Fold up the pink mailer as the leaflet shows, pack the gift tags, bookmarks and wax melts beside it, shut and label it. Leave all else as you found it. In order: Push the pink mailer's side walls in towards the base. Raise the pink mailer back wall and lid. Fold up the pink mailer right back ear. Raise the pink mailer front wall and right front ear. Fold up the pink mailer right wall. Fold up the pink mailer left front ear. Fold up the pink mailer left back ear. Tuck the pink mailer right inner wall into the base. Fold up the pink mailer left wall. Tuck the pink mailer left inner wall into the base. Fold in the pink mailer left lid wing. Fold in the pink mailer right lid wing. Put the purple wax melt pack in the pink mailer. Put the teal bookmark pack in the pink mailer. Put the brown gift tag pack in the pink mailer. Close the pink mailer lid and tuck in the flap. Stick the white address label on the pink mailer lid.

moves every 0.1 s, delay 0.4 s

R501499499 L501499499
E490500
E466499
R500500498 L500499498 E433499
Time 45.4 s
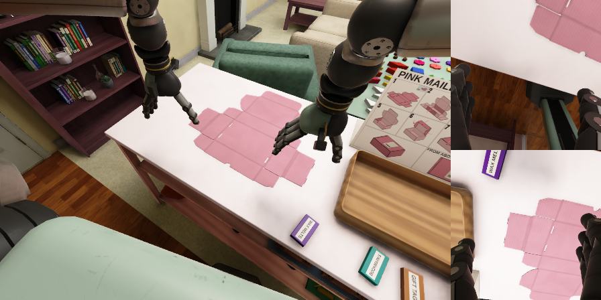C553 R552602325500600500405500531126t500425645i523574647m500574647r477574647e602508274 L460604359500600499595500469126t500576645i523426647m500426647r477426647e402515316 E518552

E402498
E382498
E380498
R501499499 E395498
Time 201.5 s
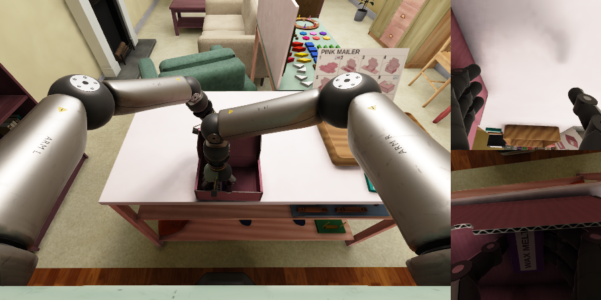C552 R494668336500600503400500503039t500471645i523527647m500528646r477528646e556559320 L503659381547588499502500600109t500564645i523437647m500437647r477437647e435560320 E500552

Rt500501500i500499500m500499500r500499500
Rt500499500i500501500m500501500r500501500
Ri500501500m500501500
Rt500499500i500501500m500501500r500501500
Ri500501500m500502500r500502500
Rt500495500i500505500m500505500r500505500
Rt500491500i500509500m500508500r500508500
Rt500488500i500511500m500511500r500511500
Rt500488500i500512500m500512500r500512500
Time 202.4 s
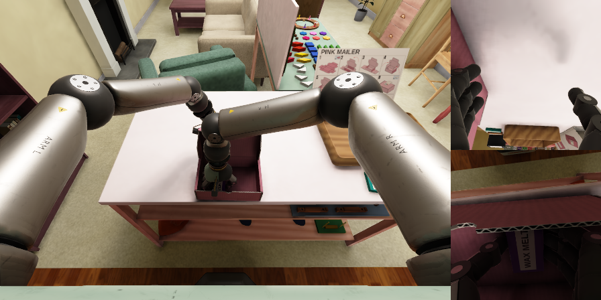C552 R494668336500600503400500503043t500469645i523529647m500529647r477530646e556559320 L503659381547588499502500600109t500564645i523437647m500437647r477437647e435560320 E500552

Rt500490500i500510500m500510500r500510500
hold
hold
hold
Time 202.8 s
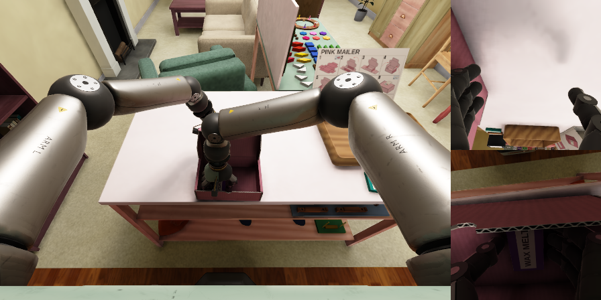C552 R494668336500600503400500503056t500462645i523536647m500536647r477536646e556559320 L503659381547588499502500600109t500564645i523437647m500437647r477437647e435560320 E500552

hold
hold
hold
hold
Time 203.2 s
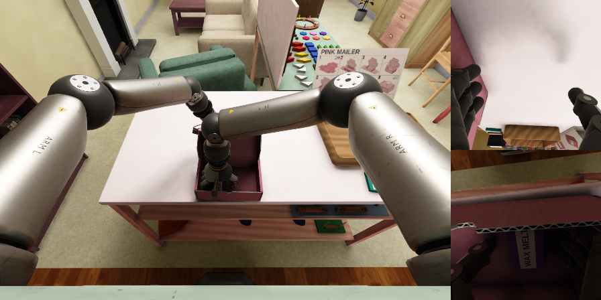C552 R494668336500600503400500503075t500453645i523546647m500546647r477546647e556559320 L503659381547588499502500600109t500564645i523437647m500437647r477437647e435560320 E500552

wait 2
R500496499
R500491499
R501480498
R503466496
R509457493
R520458488
R534468486e538478496
R547481488499500500500e546485493
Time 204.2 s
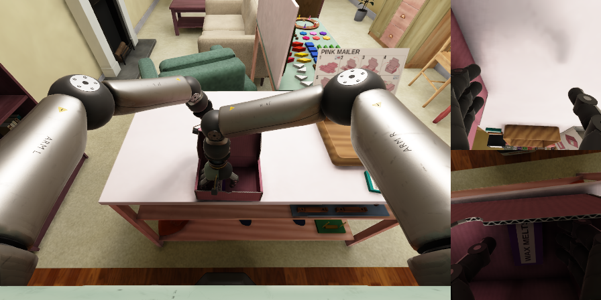C552 R494665336500600503400500503075t500453645i523546647m500546647r477546647e557557320 L503659381547588499502500600109t500564645i523437647m500437647r477437647e435560320 E500552

R553491491e551490489
R556495491498500500500e553493485
R556495491
R556494491
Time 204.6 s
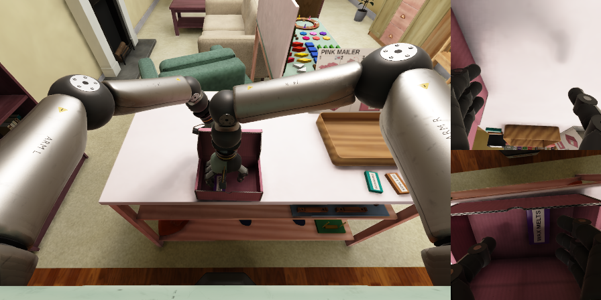C552 R503647332500600503400500503075t500453645i523546647m500546647r477546646e570546319 L503659381547588499502500600109t500564645i523437647m500437647r477437647e435561320 E500552

R555495493499500500500
R556496497499501500500
R557497501499502499500e540497471
R555498505499503499500e535496471
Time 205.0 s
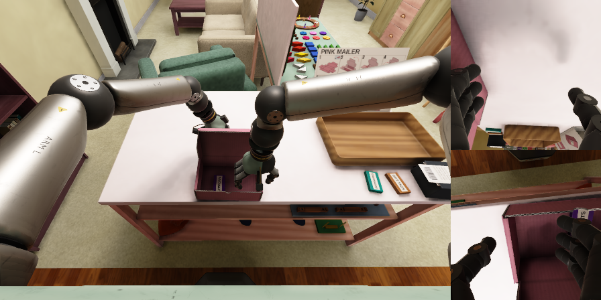C552 R527644328499600501400499503075t500453645i523546647m500546647r477546646e592542313 L503658381547589499502500600109t500564645i523437647m500437647r477437647e434560320 E500552

R555498507500504499500
R556498507500504499500
R555498507500503500500
R555498507500503500500
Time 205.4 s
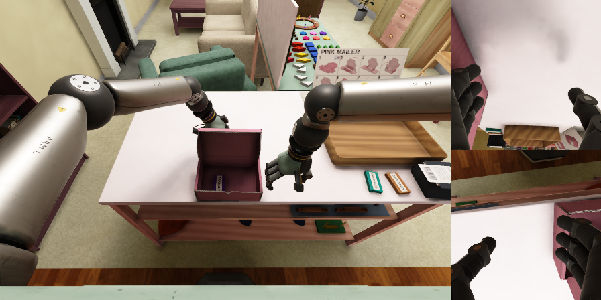C552 R551642327499600500400499504075t500453645i523546647m500546647r477546646e613542300 L503658382546589499502500600109t500564645i523437647m500437647r477437647e434560320 E500552

R555498507500504499500e518501475
R556497507500504499500e514500478
R555497507500503499500e512501480
R555498507500503499500
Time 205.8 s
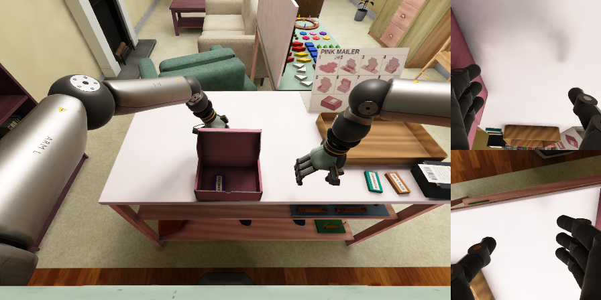C552 R575642331499600500400499509075t500453645i523546647m500546647r477546646e627543286 L503658382546589499502500600109t500564645i523437647m500437647r477437647e434560320 E500552

R554498507500503499500
R555497507500504499500
R553501506
R547507506501502499500
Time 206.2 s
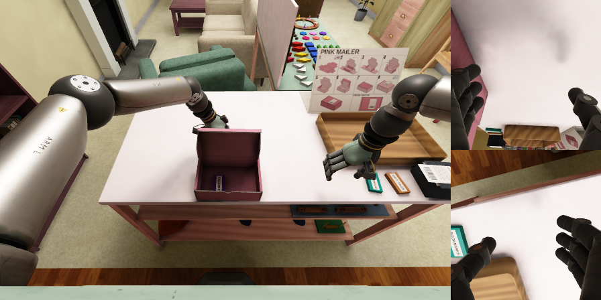C552 R600641334499600500401499515075t500453645i523546647m500546647r477546646e635544274 L503658382546589499502500600109t500564645i523437647m500437647r477437647e434560320 E500552

R539514505e497502507
R534520504
R528519504
R521516502e497512508
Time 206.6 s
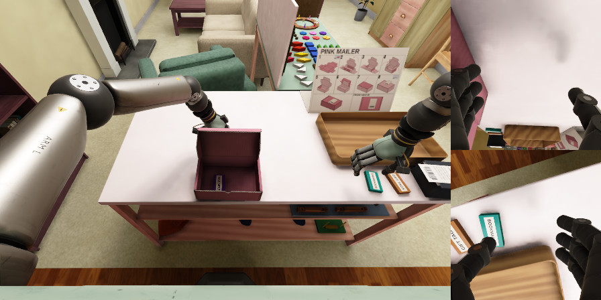C552 R624641338499600500402499519075t500453645i523546647m500546647r477546646e637546270 L503658382546589499502500600109t500564645i523437647m500437647r477437647e434560320 E500552

R512509500e497511506
hold
hold
R499498499
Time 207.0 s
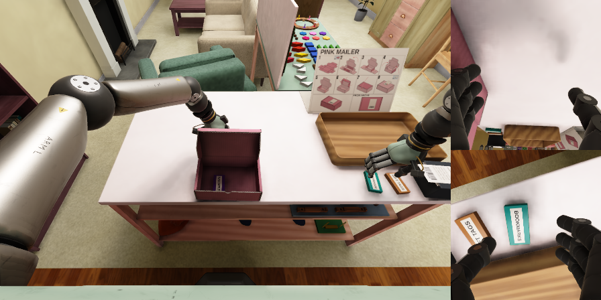C552 R638649340499600500402499520075t500453645i523546647m500546647r477546646e636548272 L503659382546589499502500600109t500564645i523437647m500437647r477437647e434561320 E500552

hold
R499503499t500503500i500497500m500497500r500496500
R499510500t500507500i500493500m500493500r500493500
R499518500t500510500i500490500m500490500r500490500
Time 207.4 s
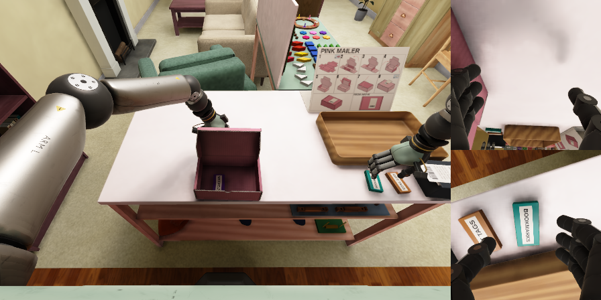C552 R643651341500600500402500520075t500453645i523546647m500546647r477546646e636550272 L503658382546589499502500600109t500564645i523437647m500437647r477437647e433560320 E500552

R500525500t500503500i500499500m500499500r500499500
R499526500500500500500t500507499i500497500m500497500r500497500
R499523499t500501500i500498500m500498500r500498500e495516510
R499517499i500499500m500499500r500499500
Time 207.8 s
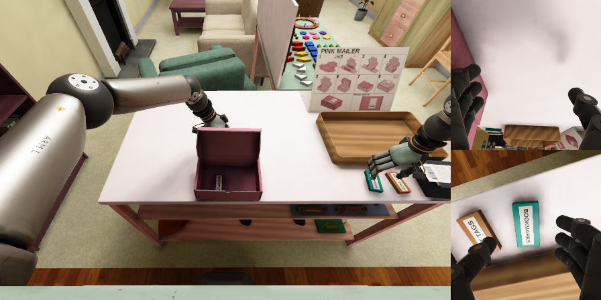C552 R643653341500600500402500520072t500454645i523544647m500544647r477543646e636550273 L503658382546589499502500600109t500564645i523437647m500437647r477437647e434560320 E500552

R499512498t500505500i500497500m500497500r500497500
R499507499t500501500i500499500m500499500r500499500
Rt500502500
Rt500507499i500496500m500495500r500496500
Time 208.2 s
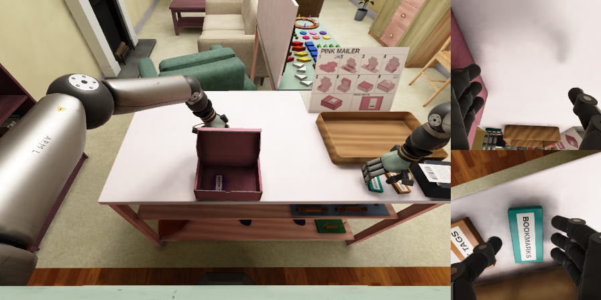C552 R643665341500600500402500520060t500461645i523539647m500539647r477539647e634557276 L503658382546589499502500600109t500564645i523437647m500437647r477437647e434560320 E500552

Rt500512498i500493499m500493499r500493499
Rt500513498i500492499m500492499r500492499
Rt500512498i500491499m500492499r500492499
Rt500510498i500492499m500492499r500492499
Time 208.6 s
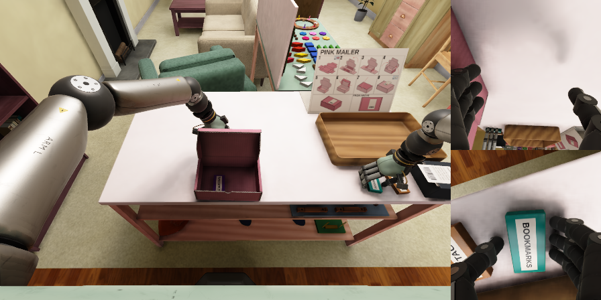C552 R643669342499600500402499520057t500463645i523537647m500537647r477537646e634559277 L503659382547589499502500600109t500564645i523437647m500437647r477437647e434561320 E500552

Rt500509498i500492499m500492499r500492499
Rt500510498i500492499m500492499
R499496498
R499491498
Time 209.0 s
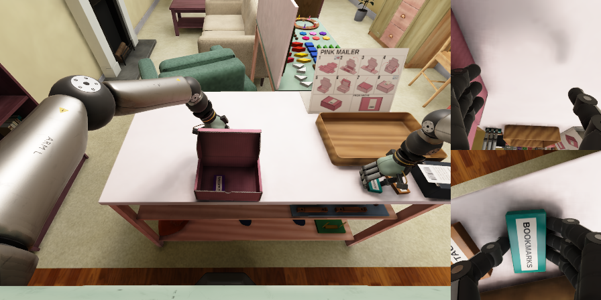C552 R643670342499600500402499520042t500472644i523532646m500532646r477532646e633559277 L503659382546589499502500600109t500564645i523437647m500437647r477437647e434561320 E500552

R497482499t500511497
R494473500
R489465498
R482458497
R475457495
